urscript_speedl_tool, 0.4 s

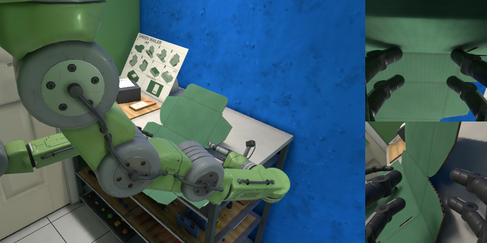R 150 564 798, -52 19 84, 78 51 37, 52, tips 18 -34 146, 18 34 146, -18 34 146, -18 -34 146. L -73 609 901, 59 52 62, -72 1 69, 52, tips 18 34 147, 18 -34 147, -18 -34 147, -18 34 147. Base. Camera 1459, 3 49 87, 100 -6 0

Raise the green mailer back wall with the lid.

speedl(in_tool([-0.022, -0.043, -0.070, -0.23, -0.33, -0.64]), a=5) # right
rq_move(150) # right
set_thumb([0.000, 0.000, 0.000]) # right
set_index([0.000, 0.000, 0.000]) # right
set_middle([0.000, 0.000, 0.000]) # right
set_ring([0.000, 0.000, 0.000]) # right
speedl(in_tool([-0.032, -0.010, -0.088, 0.00, 0.02, 0.00]), a=5) # left
rq_move(142) # left
set_thumb([0.000, 0.000, 0.000]) # left
set_index([0.000, 0.004, 0.000]) # left
set_middle([0.000, 0.000, 0.000]) # left
set_ring([0.000, 0.000, 0.000]) # left
set_base([0.000, 0.000, 0.000])
